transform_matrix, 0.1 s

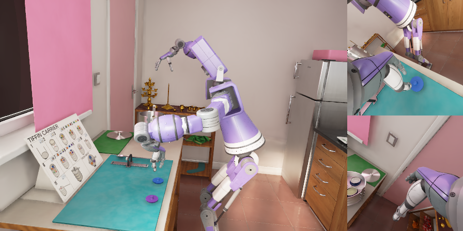R 464 -370 480, 0 0 -100, 100 0 0, 96, tips 15 -12 123, 21 106 124, 4 106 125, -13 107 122. L 357 468 82, 0 0 -100, 46 89 0, 16, tips 15 -25 124, 16 -68 125, 6 -43 74, -10 -40 66. Base. Camera 197 1581 623, 9 -97 -24, -99 -10 6
right matrix: -0.001 1.000 0.002 0.464 1.000 0.001 0.000 -0.370 0.000 0.002 -1.000 0.480; gripper: 0.096; thumb: 0.015 -0.012 0.123; index: 0.021 0.106 0.124; middle: 0.004 0.106 0.125; ring: -0.013 0.107 0.122
left matrix: -0.889 0.457 -0.004 0.357 0.457 0.889 -0.001 0.468 0.003 -0.003 -1.000 0.082; gripper: 0.016; thumb: 0.015 -0.025 0.124; index: 0.016 -0.068 0.125; middle: 0.006 -0.043 0.074; ring: -0.010 -0.040 0.066
base: 0.000 0.000 0.000

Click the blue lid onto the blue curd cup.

right matrix: 0.000 1.000 0.002 0.464 1.000 0.000 0.000 -0.370 0.000 0.002 -1.000 0.480
left matrix: -0.871 0.491 -0.008 0.353 0.491 0.871 0.008 0.474 0.011 0.003 -1.000 0.066; gripper: 0.015; index: 0.015 -0.068 0.125
